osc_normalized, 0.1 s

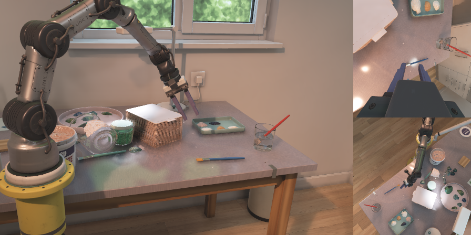R 532 -163 156, 27 -41 -87, 38 -79 48, 35. Camera -459 -617 541, 83 43 -34, 47 -88 4

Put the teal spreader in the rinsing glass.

[-0.040, 0.069, -0.014, 0.072, 0.010, -0.089, 0.13]
